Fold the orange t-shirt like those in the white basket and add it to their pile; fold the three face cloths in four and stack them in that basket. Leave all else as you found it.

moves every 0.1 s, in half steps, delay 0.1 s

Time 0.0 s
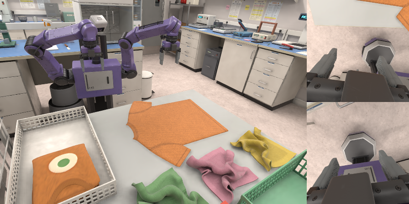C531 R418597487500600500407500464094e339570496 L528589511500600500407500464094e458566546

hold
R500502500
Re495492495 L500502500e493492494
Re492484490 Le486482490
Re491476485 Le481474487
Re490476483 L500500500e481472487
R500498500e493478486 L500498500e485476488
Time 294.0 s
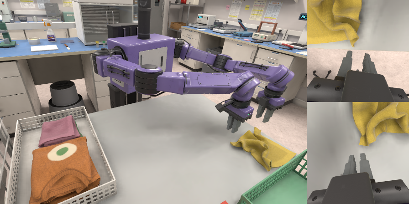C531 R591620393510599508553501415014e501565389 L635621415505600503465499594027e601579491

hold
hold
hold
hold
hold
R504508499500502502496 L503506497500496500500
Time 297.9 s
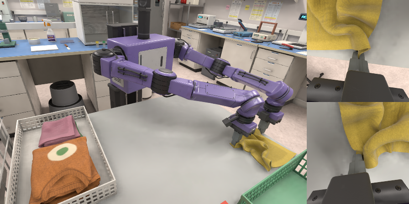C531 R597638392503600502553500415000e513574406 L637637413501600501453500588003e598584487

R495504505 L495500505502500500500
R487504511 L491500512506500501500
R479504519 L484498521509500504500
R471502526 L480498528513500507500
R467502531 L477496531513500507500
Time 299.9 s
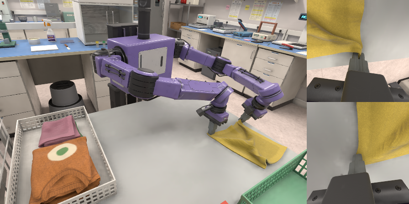C531 R575638408504600501553499415000e494566383 L621636434485593533456464582003e602583495

hold
hold
hold
hold
hold
R498502501 L500500500500500500511
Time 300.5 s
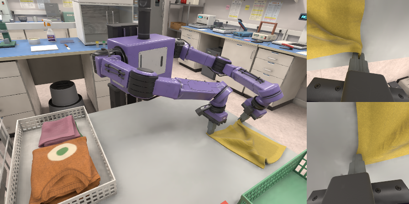C531 R574638409504600501553499415000e494565382 L621636434484593534456463582003e602583495

R498498501
R498496501 L500498502e504488501
R498492501501500502511 L500494502498498500508
R498488501500500502500 L503486503491498496500
R500482500498500500513 L508480502482500491508
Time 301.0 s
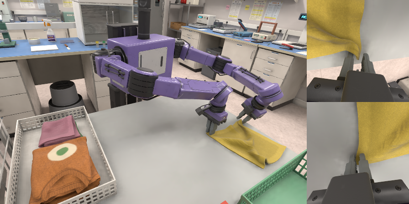C531 R574637409503600502553500415011e494565382 L621636434484593532455464582022e603581496

R502482499496500499500e498494500 L506474500474498487500
R505484497495502497513 L500474492470496488509
R505488495495502497500 L494476484468494488500
R506492493495502497507 L487482478466494489506
R506496493497504497500 L486490476466492487500
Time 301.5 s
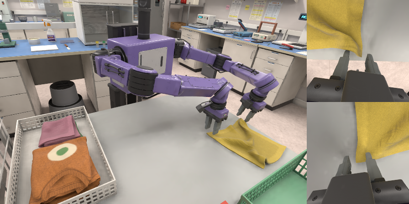C531 R575634408504600499552497415044e494563382 L621631432493599512451486586045e606582507

R505500495496504499504 L483500477468492488500
R503502497 L485506480472492489500
R503504497498502500500 L486510484479496493500
L492508490487498495500e498518516
L495504495494498499503
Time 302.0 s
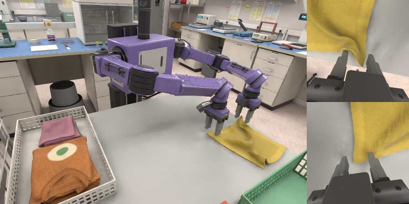C531 R575634407505600497550495414048e494563383 L618632428500600494447505585045e607585514

hold
hold
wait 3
L507498506
L512494509
L517488515
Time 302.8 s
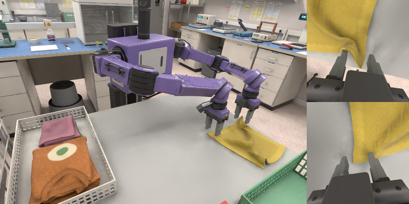C531 R575634407505600497550495414048e494563383 L618631429500600493446506584048e607586515

L515480514500502500500
L508474510
L502470507
L498472501
L496476501
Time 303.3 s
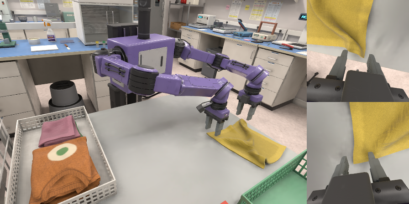C531 R575634407505600497550495414048e494563383 L620627431500600493447506585048e608584517

L496484499
hold
hold
hold
R500502500500502500500 L496506501500498500500
R502504499500506500500 L491514504500494498500
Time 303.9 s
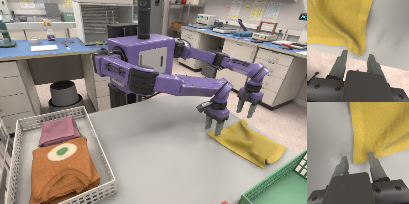C531 R575634407505600497550495414048e494563383 L620625431500600493447506584048e608582517

R503508497500510498500 L488524505500490498500e498514508
R505510495499512498500 L486532507500488500500e498516508
R503510495499510498500 L488536505e496520507
R503510497500510500500 L491540502500494500500e497518505
R500510498500508500500 L496540501e495520503
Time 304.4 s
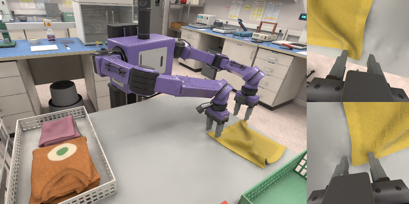C531 R576636406506600496544494411048e495563383 L617630431501600493442506581048e608584518

R500510500500506500500 L498540500
R500506500500504500500 L500534500
R500504500 L500526500
R500502500500502500500 L500516500
hold
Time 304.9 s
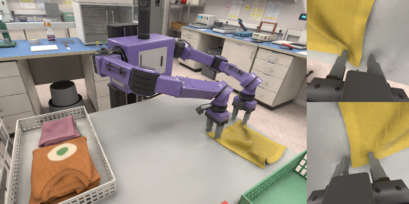C531 R576638406506600496541494409048e495564383 L617637431501600493441506581048e607588518

hold
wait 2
R500502500 L500504500
R500506500 L500506500
R500510498
R502510499 L500506500
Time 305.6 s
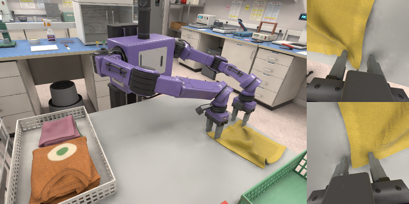C531 R576638406506600496541494409048e495564383 L617638431501600493441506581048e607588518

R502510499 L500506500
L500508500
R503510497 L500508498
R503508495500500500495 L503508497501500502494
R504508493 L504508493
R504508491500500500491 L504508491502500500490
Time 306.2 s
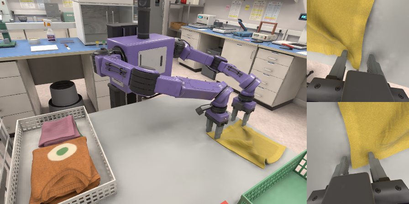C531 R576638406505600496541494409043e496564384 L617638431501600492441507580042e607588518

R505508489 L504508493502500500500
R504508491500500500493 L503510495502500500495
R505508489 L506510493
R504508491500500500497 L506508493502500500494
R505508489 L506510491
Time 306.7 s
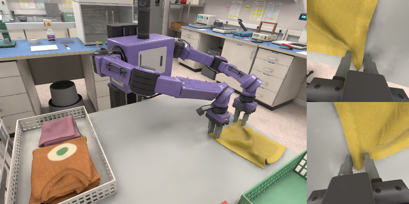C531 R577638405506600495541493409027e496565384 L618638430502600493441507580027e607588517

R504508491500500500495 L506510491502500500495
R505508489 L507510489
R505508489502500500495 L506510491501500502494
R505510487 L506510491
R505510489502500500496 L506510491500500500494
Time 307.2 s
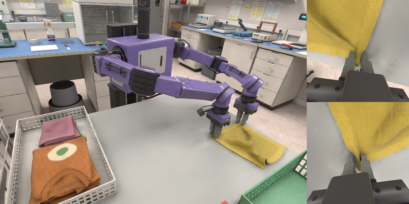C531 R577638404506600496541494409016e496565384 L619638429501600493441506580017e606588515

R508510485 L507510487
R506508485500500500494 L507510489500500500494
R505510487500500500494 L509510490502500500494
R504510491 L506510493
hold
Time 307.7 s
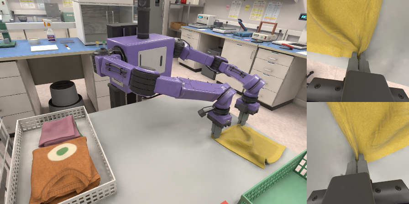C531 R578638402506600496541494409006e496565384 L619638428501600493441506580006e606588514

hold
R504510491500502500490
hold
R504510493
hold
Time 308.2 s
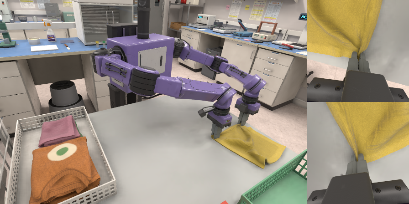C531 R578638402506600496541494409005e496565384 L620638428501600494441505581006e606587514

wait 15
R504512493
hold
R504510493
hold
hold
hold
hold
hold
hold
hold
hold
hold
hold
R504512493
hold
R504510493
hold
hold
hold
hold
hold
hold
hold
hold
hold
R504512493
hold
R504510493
hold
hold
hold
hold
R504494493500498500500 L503492495498500500500
R504474491500496500500 L503472495
R502446490498494500500 L500444494497498497490
R498420493498490500500e487462495 L493418496497498497500e508468502
